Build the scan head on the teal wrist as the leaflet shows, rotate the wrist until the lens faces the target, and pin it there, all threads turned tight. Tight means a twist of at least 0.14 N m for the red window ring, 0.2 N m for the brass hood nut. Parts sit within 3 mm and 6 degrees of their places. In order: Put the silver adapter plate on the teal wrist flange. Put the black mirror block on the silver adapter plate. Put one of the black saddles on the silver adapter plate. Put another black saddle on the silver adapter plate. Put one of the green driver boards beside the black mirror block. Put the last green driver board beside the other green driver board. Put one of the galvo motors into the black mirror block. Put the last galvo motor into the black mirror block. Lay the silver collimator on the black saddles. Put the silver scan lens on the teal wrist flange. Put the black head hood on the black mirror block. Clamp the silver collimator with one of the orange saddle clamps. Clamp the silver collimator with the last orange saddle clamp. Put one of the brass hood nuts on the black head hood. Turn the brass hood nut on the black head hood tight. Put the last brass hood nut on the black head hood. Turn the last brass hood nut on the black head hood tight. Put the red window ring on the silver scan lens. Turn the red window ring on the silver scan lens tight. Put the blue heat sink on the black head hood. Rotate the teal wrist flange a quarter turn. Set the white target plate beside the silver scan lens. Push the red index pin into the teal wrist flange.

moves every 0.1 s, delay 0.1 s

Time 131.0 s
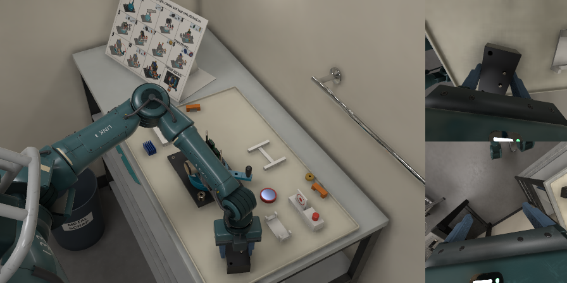C546 R494700299500600500493500600110e461656232 L517771406501600500599499512058e465682449

L499487500500501500500e497490501
L497477503500503500500
L493470507500508500500
L484466514500518500500
L475466522500527500500
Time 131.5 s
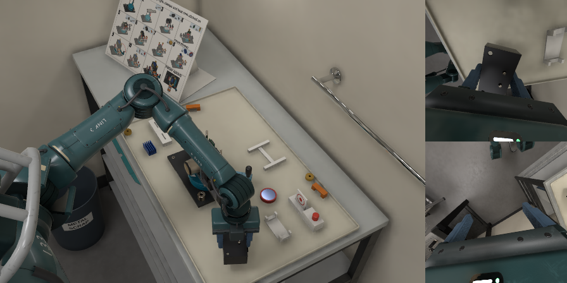C546 R495700299499600500493500600110e461656232 L513758409502600500600498497058e458676454

L471472527500532500500
L469478528500534500500e459506528
L468482529500535501500e458512526
L468483530501536501500
L467484530501537500500
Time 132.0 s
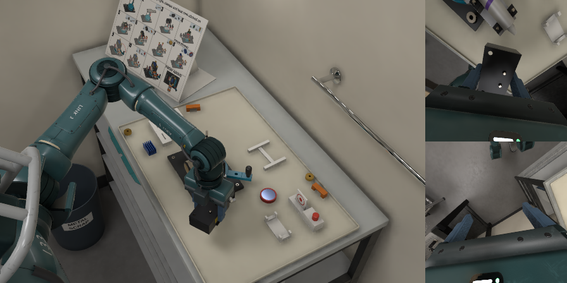C546 R494700299499600500493500600110e461655232 L496746425501600500578499438058e435679468

L466485530500536500500
L466485530500532501500
L469486528500527501500
L477490522501519500500
L485494514501510500500
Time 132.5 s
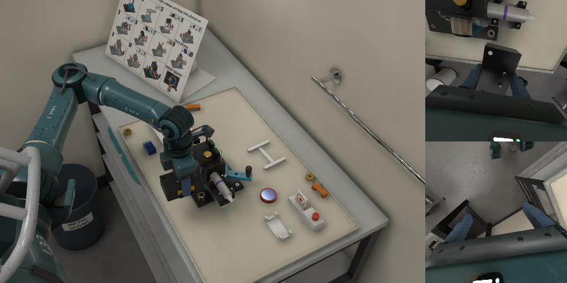C546 R494700299499600500493500600110e461655232 L479738440502600499534499406058e412688475

L493496507500504501500
hold
L500500500
hold
B501501499
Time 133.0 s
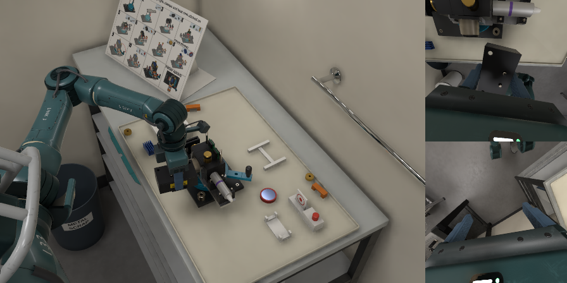C546 R494700299500600500493500600110e461655232 L477738441501600499531499405058e410690475

B504505491
B511512476
B520519460
B526525448
B529527442
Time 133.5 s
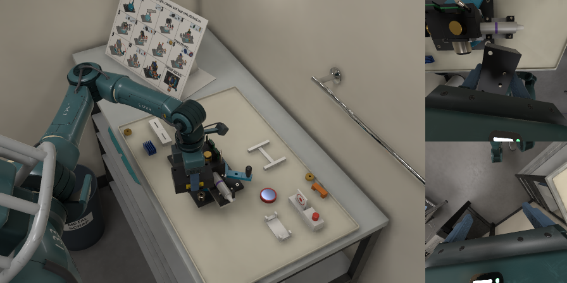C546 R497700296500600500504500600110e456655233 L495738440501600499520499402058e432690481

B528527443
B524524451
B518518463
B510510479
hold
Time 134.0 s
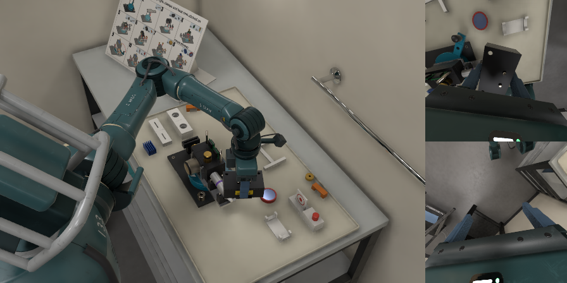C546 R500700293499600500520500598110e450655237 L522738435500600499504499400058e466690485

hold
hold
hold
hold
hold
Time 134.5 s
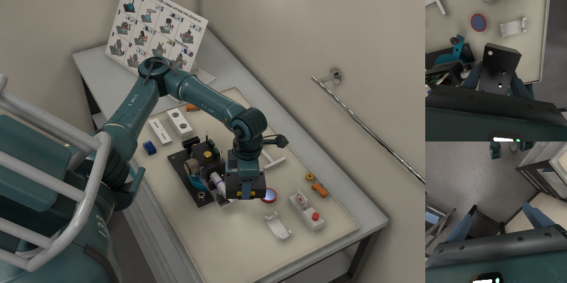C546 R500700293500600500520500598110e449655237 L522738435501600499504499400058e465690485

hold
L499492501
L498484503500502500500
L493477511500511500500
L487474521500520500500
L481480530500527500500
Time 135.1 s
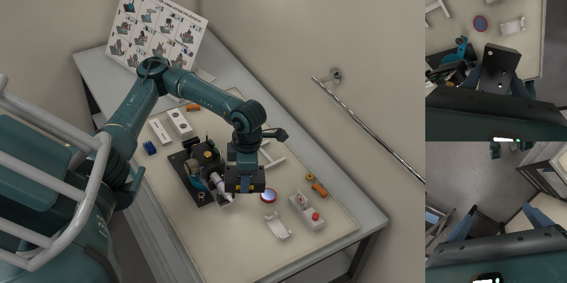C546 R500700292500600500520500598110e450655237 L519730438501600499493499400058e461692486

L478488534501533500500
L477495536501535500500
L477499536501535500500
L476501536500534500500e465512500
L477502535501532501500e464502500
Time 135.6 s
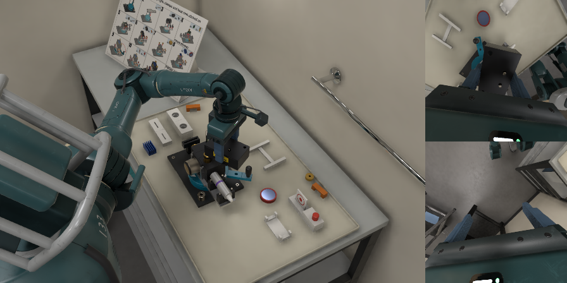C546 R500700293500600500520500598110e449656237 L507726457501600499436500423058e443703488

L480503531501526501500e467497499
L484504525501519500500e471495498
L489505517500512500500e479495498
L494505510500506500500e486497499
L497503504
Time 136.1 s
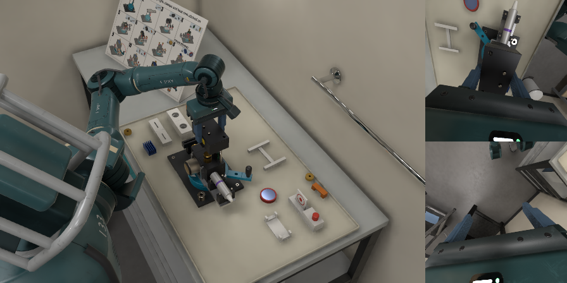C546 R499700293500600500520500598110e449656237 L499728471501600499412500452058e430701487

hold
L500499500
hold
hold
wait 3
L499500499500499501500e499495500
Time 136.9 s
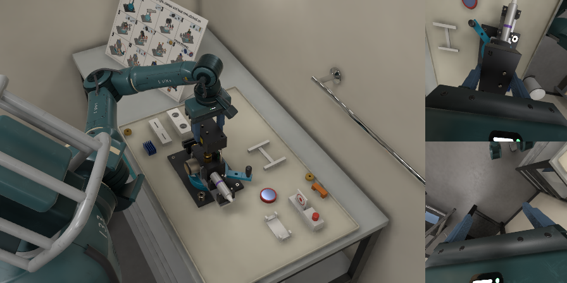C546 R500700293500600500520500598110e449656237 L498729471501600500412501453058e429701487

L499503499e498493500
L499508500e493493500
L499513500e493493499
L499516500e492491499
L499516500
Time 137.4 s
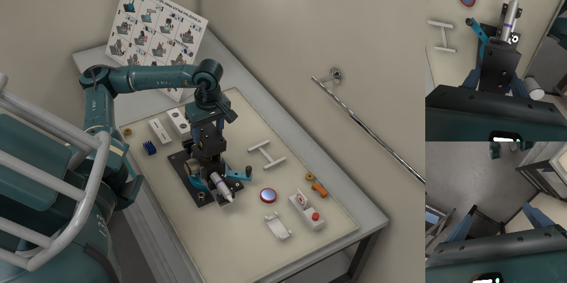C546 R500700293500600500520500598110e450655237 L498734471500600500412500452058e426696487

L500513500
L500509500
L500505500
L500502500
hold
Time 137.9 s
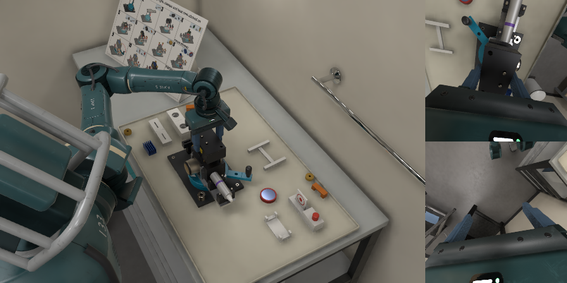C546 R500700293500600500520500598110e449655237 L498738471500600500412500452058e425696486

hold
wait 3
L500504500
L500506500
L499507500
L500504500
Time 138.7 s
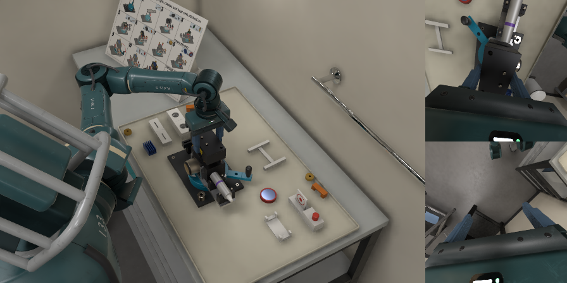C546 R500700293500600500520500598110e449655237 L498740471500600500412500452058e425696486

L500503499
L500504500
L500505500
L500505500
L500504500
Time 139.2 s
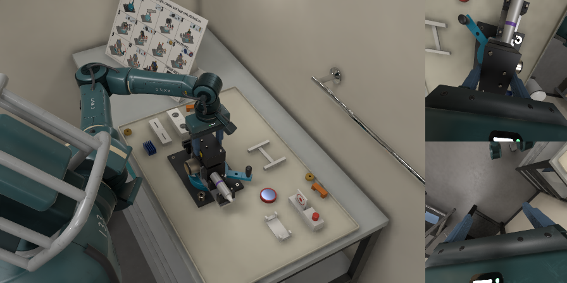C546 R500700293500600500520500598110e449655237 L498743471500600500412500452058e424695486

L500504500
L500504500
L500503500
hold
hold
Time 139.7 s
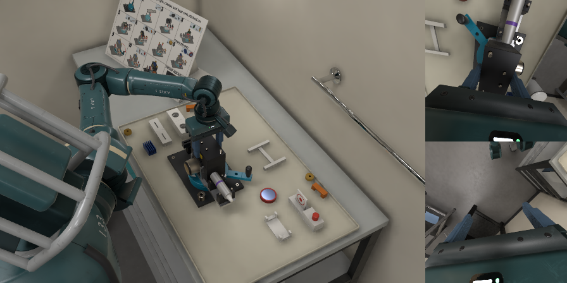C546 R499700292500600500520500598110e449655237 L498744471500600500412500452058e424695486

L500501500
L500500500500500501510
hold
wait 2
L500499500
L500494500
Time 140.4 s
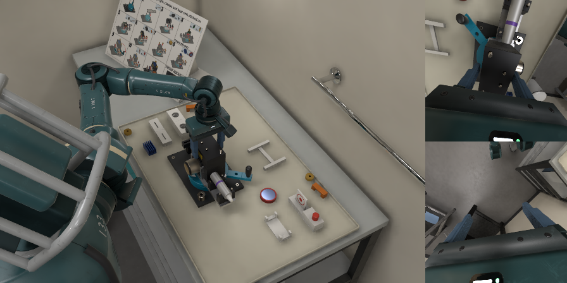C546 R500700293500600500520500598110e449655237 L498744471500600500412500452068e425695486

L500489500
L500482500
L501475500
L505470500500501500500e508490503
Re500501500 L511470498500504500500e515484503
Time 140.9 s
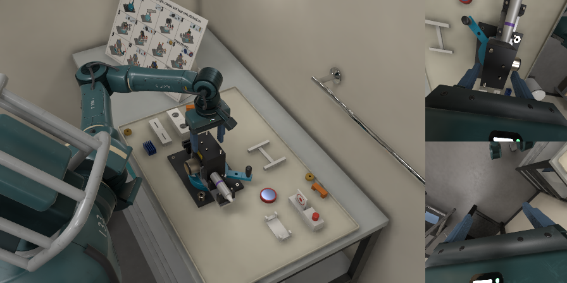C546 R500700293500600500520500598110e449655237 L498735471500600500412500452068e427693487

L528478495500511500500
L544488493500517500500
L550502493499520500500
L549513493500522500488
L548520493500525500500
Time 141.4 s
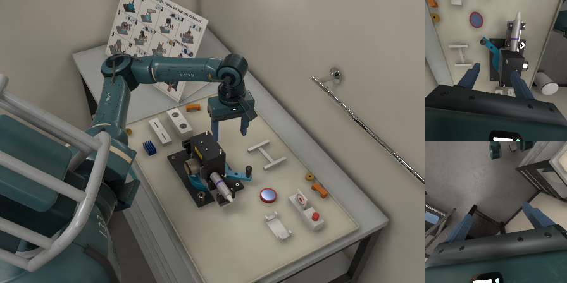C546 R500700293500600500520500598110e450656237 L517728468499600499403499478067e450690488

L548523492500527499500
L548524493500527499500
L547524493500527499500
L547524493500528499500
L548523494500528499500
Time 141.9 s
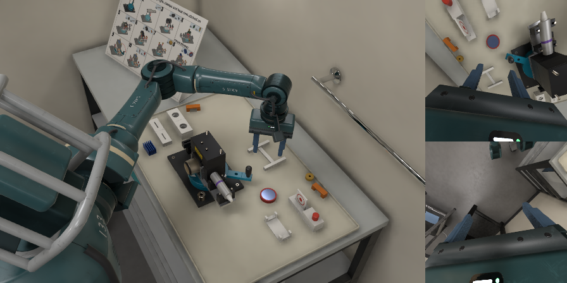C546 R500700293500600500520500598110e450656237 L544740464499600499404499528056e474693482

L548524494500527499500e543507477
L547526493500525499500e540505474
L545528494501523499500
L542529495501521499500
L534529497501517499500
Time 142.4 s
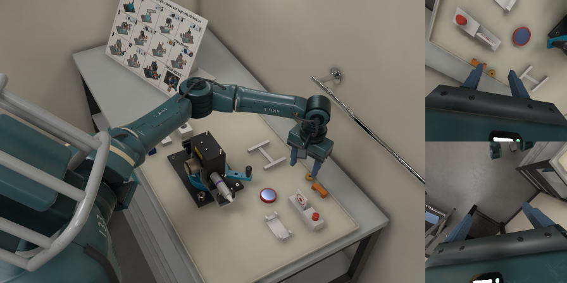C546 R500700293500600500520500598110e450655237 L569754459499600499428500569056e497698466

L524527498501512499500
L513521500501506499500
L506514501
L502506502500500499500
hold
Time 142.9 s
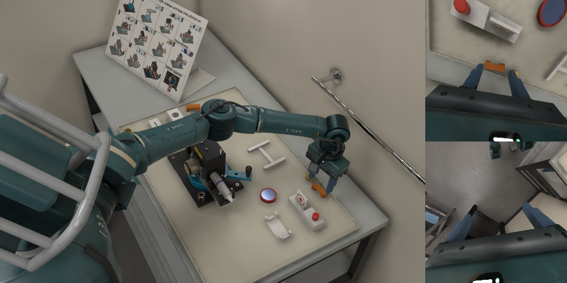C546 R500700293500600500520500598110e450655237 L578765458499600499439500579056e504702457

L500500501
hold
hold
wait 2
L500505498
L500510497
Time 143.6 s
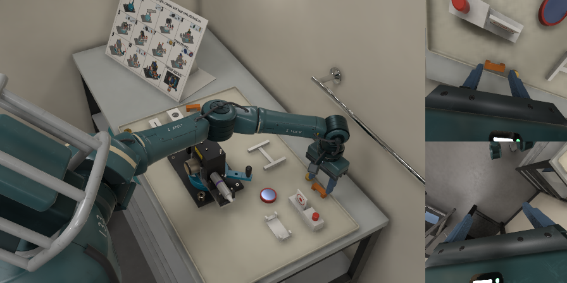C546 R500700293500600500520500598110e450655237 L578766458500600499439500579056e504702457

L500514497
L500516499
L500513500501500500500
L500507500
L500503500
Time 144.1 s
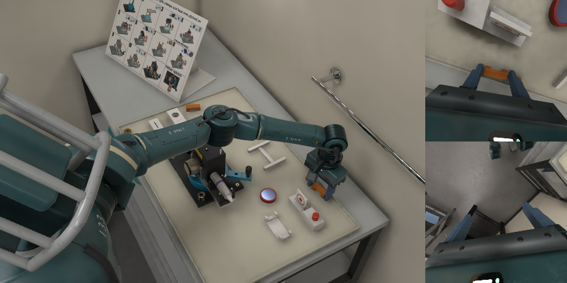C546 R500700293500600500520500598110e450655237 L578773458500600500439500579056e504705456

hold
hold
L500500500500500500460
L500500500500500500460
L500500500500500500460
L500500500500500500490
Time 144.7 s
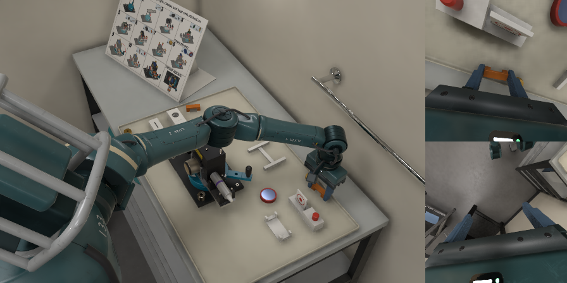C546 R500700293500600500520500598110e450655237 L578773458500600500439500579048e505705456

L500500500500500500490
L500500500500500500490
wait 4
L500494500
L500487500
L498479500500499500500
L493472499500496500500
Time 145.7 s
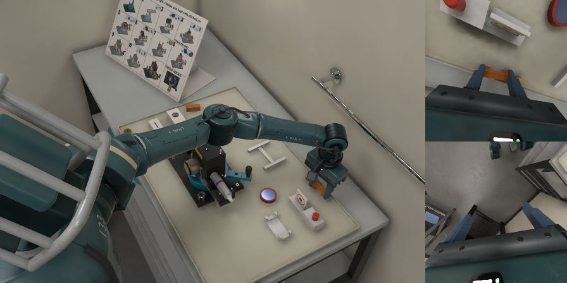C546 R500700293500600500520500598110e450655237 L578769458500600500439500579048e504703457

L481465499500489500500
L468463498500481500500
L458469498499475500500
L453478497499473501500
L451486497499471501500
